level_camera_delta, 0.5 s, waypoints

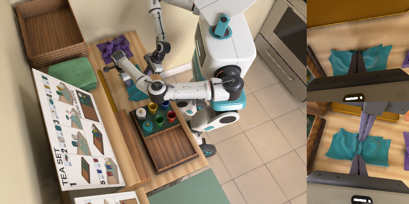R -32 1210 839, -43 88 -19, -41 0 91, 2. L -117 1211 808, 12 99 6, -41 0 91, 2. Base. Camera 1230, 2 87 49, 100 -3 0

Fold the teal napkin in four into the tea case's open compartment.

R500500500500500500498 L506499503503500493498 B500500500
